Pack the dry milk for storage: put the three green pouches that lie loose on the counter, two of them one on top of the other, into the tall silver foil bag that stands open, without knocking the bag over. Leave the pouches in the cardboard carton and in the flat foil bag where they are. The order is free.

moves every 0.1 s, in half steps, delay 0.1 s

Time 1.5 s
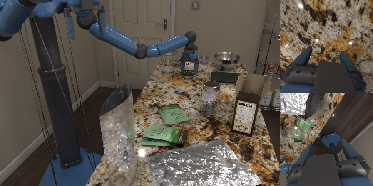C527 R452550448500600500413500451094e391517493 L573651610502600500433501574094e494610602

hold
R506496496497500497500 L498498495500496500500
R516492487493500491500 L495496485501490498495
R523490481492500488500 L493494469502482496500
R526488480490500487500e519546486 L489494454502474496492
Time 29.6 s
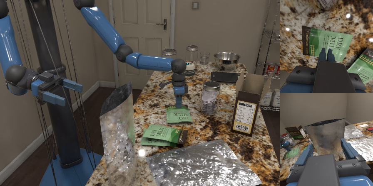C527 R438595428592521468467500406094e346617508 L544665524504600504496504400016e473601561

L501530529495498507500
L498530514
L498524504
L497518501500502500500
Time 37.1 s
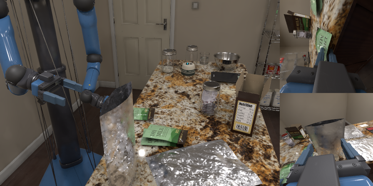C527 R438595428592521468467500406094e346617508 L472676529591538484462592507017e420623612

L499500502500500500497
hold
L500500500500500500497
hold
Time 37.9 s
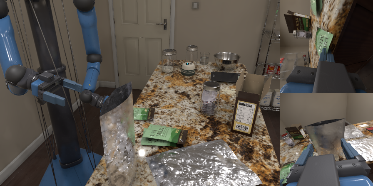C527 R438595428592521468467500406094e346617508 L472676529591538484462592507005e420623612

hold
hold
hold
hold
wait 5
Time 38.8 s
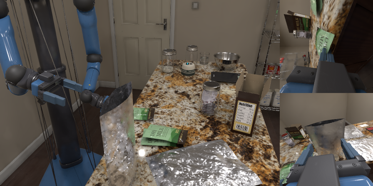C527 R438595428592521468467500406094e346617508 L472676529591538484462592507005e420623612

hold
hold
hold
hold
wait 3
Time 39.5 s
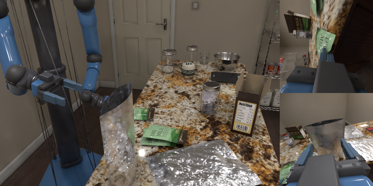C527 R438595428592521468467500406094e346617508 L472676529591538484462592507006e420623612

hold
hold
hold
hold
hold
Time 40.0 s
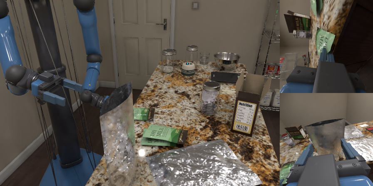C527 R438595428592521468467500406094e346617508 L472676529591538484462592507006e420623612

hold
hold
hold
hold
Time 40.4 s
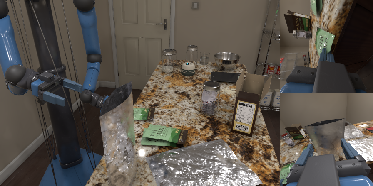C527 R438595428592521468467500406094e346617508 L472676529591538484462592507005e420623612

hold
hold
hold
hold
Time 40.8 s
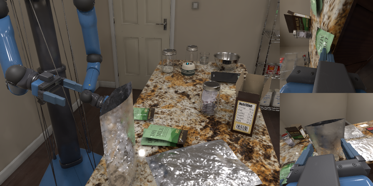C527 R438595428592521468467500406094e346617508 L472676529591538484462592507006e420623612

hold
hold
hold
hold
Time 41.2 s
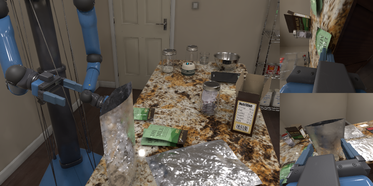C527 R438595428592521468467500406094e346617508 L472676529591538484462592507005e420623612

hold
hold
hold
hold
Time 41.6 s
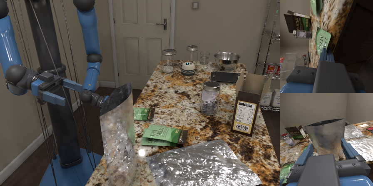C527 R438595428592521468467500406094e346617508 L472676529591538484462592507005e420623612

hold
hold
R503508499 L502490501500500504500
R508518497 L504476500502500510500
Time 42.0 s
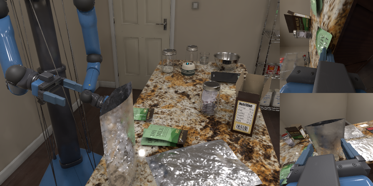C527 R438595428592521468467500406094e346617508 L472676529591539484462592507006e420623612

R515530495 L510460498504500517500
R522542494 L514448497504500521500
R525548493500498500500 L519442497504500526500
R525550493 L523440497504500528500
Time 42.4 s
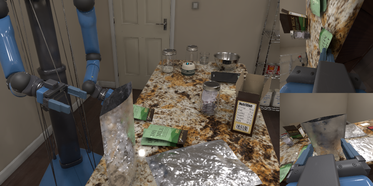C527 R441603426592521468467500406094e346617509 L474666528584552485449586509006e418622615

R524552490 L526438494506500528500
R524552490 L529438493506500528500
R523552492 L535438493504500526500
R525552493500498500500 L539436495504500521500
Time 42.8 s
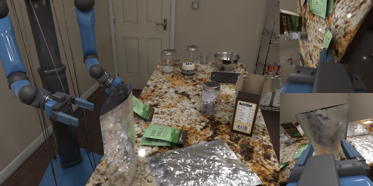C527 R447614424593521469468500405094e348616508 L480653527571569487432572512005e414623611

R525548493 L540434493504500517500
R525546493 L541430491504500512500
R523544492 L537426489503500508500
R524536490500500500500 L533422488500500504500
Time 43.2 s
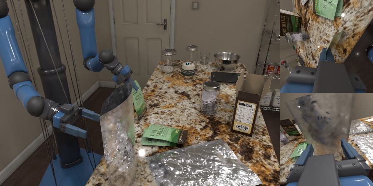C527 R453625423593521470469500405094e351614506 L489638525562578489424563514006e417625598

R523528492 L525416482499500502500
R522522494 L516410476500502500500
R522518494 L509408469498506499500
R521512491 L503406462492510499500
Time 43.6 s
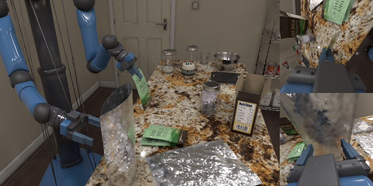C527 R458631421593521470469500405094e355611502 L494619521561579487423562515006e426624583

R521508491 L498404454484514496500
R522506494 L494402448480518492500
R521508496 L491402444479520489500
R519506495 L489402443477522488500
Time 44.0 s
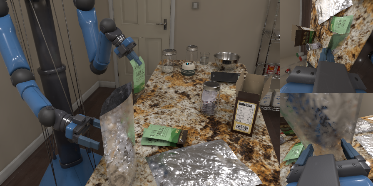C527 R463633419593521470469500405094e359608499 L494598510561574471427567516006e434621569

R518504494 L488402441477520488500
R515502495 L488402441479518487500
R508504497 L488402441481516488500
R505502498 L488404441483516489500
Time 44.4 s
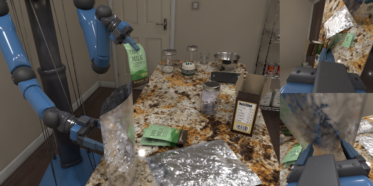C527 R467635418593521470469500405094e362605496 L491576497562562451436576515006e439614556

R503500499 L486406440485514489500
L486408440487512490500
L486414436490510492500
L485424433493508495500
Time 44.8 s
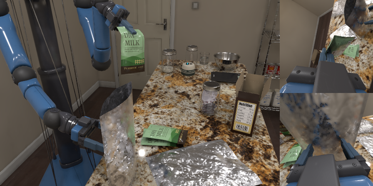C527 R467635418593521470469500405094e363604496 L488556483561552439443581513006e444604541

L483436432
L482446430502502501500
L482460428507500503500
L481472425508498506500
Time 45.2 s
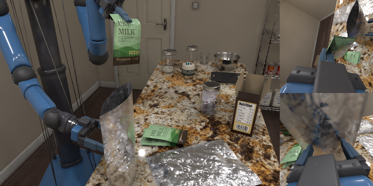C527 R467635418593521470469500405094e363604496 L485543468559552438444582515006e443591527

L480482422511498509500
L482490423516496509500
L481496425520492510500
L479498424521490511500
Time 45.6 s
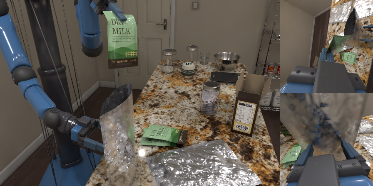C527 R467635418593521470469500405094e363604496 L481540450557562446438576521006e440577516

L480500429524488510500
L484500435526486511500
L485500446526486511500
L486500455526486511500
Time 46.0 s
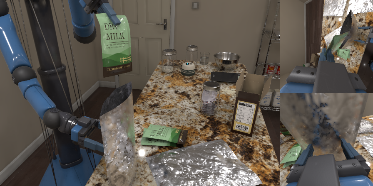C527 R467635418593521470469500405094e363604496 L477540435556575465430565529006e435559507

L488500456517490507500
L489496454507496503500
L491498459
L490498466
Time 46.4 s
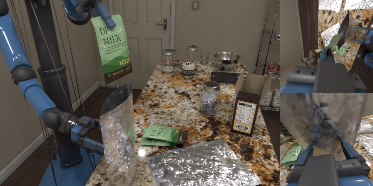C527 R467635418593521470469500405094e363604496 L474539425554581478425559531006e433538504

L494500474
L496498483
hold
hold
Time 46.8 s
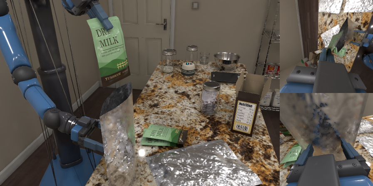C527 R467635418593521470469500405094e363604496 L473540420554581477425559531006e432529504

hold
hold
hold
hold
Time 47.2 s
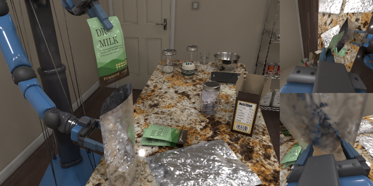C527 R467635418593521470469500405094e363604496 L473540420554581477425559531006e432529504

L499496502
hold
hold
hold
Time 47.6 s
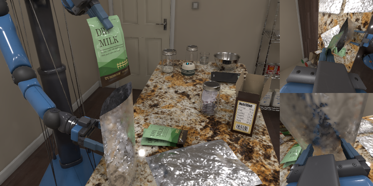C527 R467635418593521470469500405094e363604496 L473539420554581477425559531006e432528504

hold
hold
hold
hold
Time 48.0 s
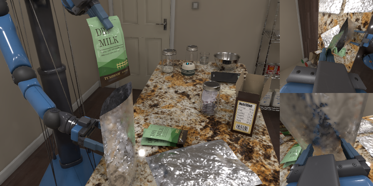C527 R467635418593521470469500405094e363604496 L473539420554581477425559531006e432528504

hold
hold
hold
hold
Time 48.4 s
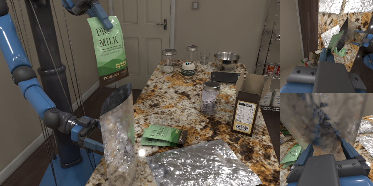C527 R467635418593521470469500405094e363604496 L473539420554581477425559531006e432528504

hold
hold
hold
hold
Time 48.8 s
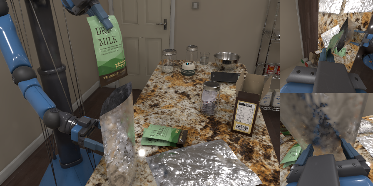C527 R467635418593521470469500405094e363604496 L473539420554581477425559531005e432528504

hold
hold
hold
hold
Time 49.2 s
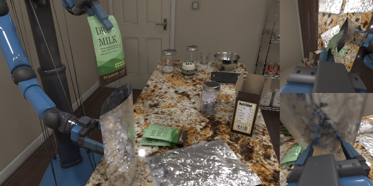C527 R467635418593521470469500405094e363604496 L473539420554581477425559531005e432528504

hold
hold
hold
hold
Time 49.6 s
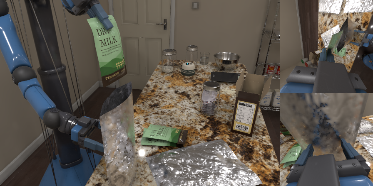C527 R467635418593521470469500405094e363604496 L473539420554581477425559531006e432528504

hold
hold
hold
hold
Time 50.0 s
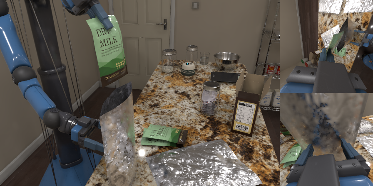C527 R467635418593521470469500405094e363604496 L473539420554581477425559531006e432528504

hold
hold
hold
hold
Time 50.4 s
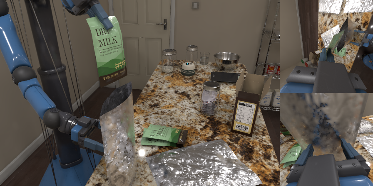C527 R467635418593521470469500405094e363604496 L473539420554581477425559531006e432528504

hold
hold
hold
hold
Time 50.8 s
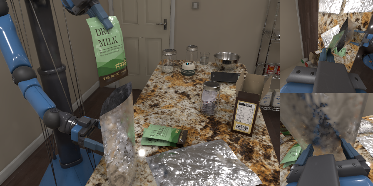C527 R467635418593521470469500405094e363604496 L473539420554581477425559531006e432528504

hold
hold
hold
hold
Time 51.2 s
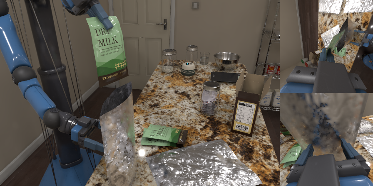C527 R467635418593521470469500405094e363604496 L473539420554581477425559531006e432528504

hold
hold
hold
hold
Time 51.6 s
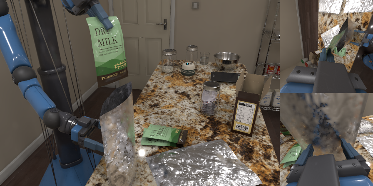C527 R467635418593521470469500405094e363604496 L473539420554581477425559531006e432528504

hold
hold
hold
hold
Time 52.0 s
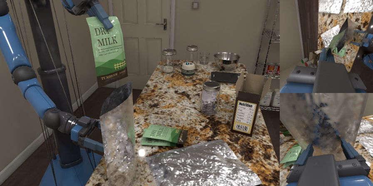C527 R467635418593521470469500405094e363604496 L473539420554581477425559531006e432528504

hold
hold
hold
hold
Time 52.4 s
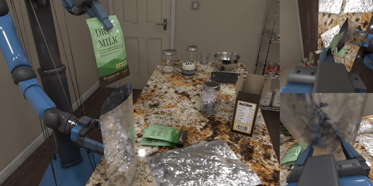C527 R467635418593521470469500405094e363604496 L473539420554581477425559531006e432528504

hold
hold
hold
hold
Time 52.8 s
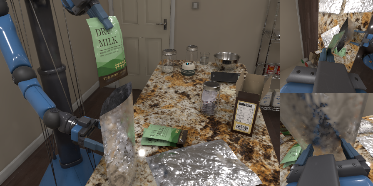C527 R467635418593521470469500405094e363604496 L473539420554581477425559531006e432528504

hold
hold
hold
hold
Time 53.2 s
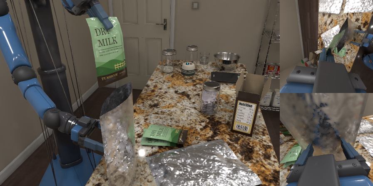C527 R467635418593521470469500405094e363604496 L473539420554581477425559531006e432528504

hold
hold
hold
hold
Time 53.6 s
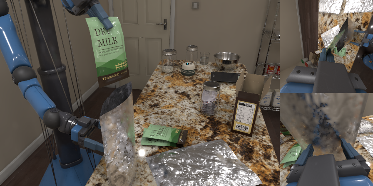C527 R467635418593521470469500405094e363604496 L473539420554581477425559531006e432528504

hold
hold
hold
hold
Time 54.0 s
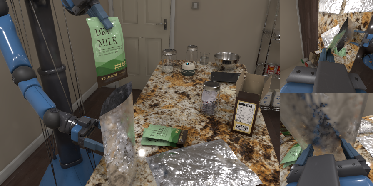C527 R467635418593521470469500405094e363604496 L473539420554581477425559531006e432528504

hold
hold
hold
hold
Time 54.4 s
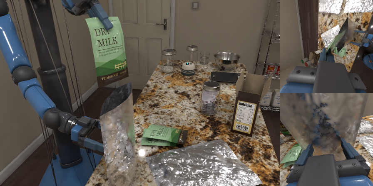C527 R467635418593521470469500405094e363604496 L473539420554581477425559531006e432528504

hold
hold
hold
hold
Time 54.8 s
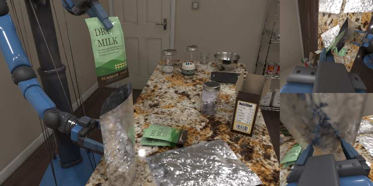C527 R467635418593521470469500405094e363604496 L473539420554581477425559531006e432528504

L501502503501496498500
L503508508499490497500
L504516512497484497500
L507522514500480496500
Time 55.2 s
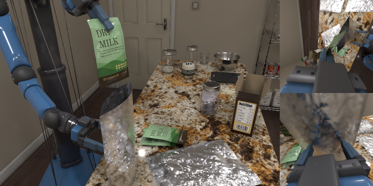C527 R467635418593521470469500405094e363604496 L474541421556580480425560527006e432529503

L508528512501480498500
L504532510500484500500
L503540508500492504500
L502542505501498509500
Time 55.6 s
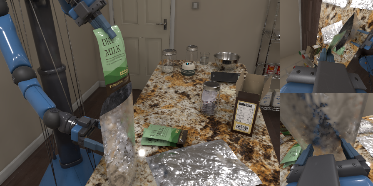C527 R467635418593521470469500405094e363604496 L475548423559580487422561517006e431532503

L503546503504500512500
L501548503504500512500
L501552503503502514500
L503558503502502516500
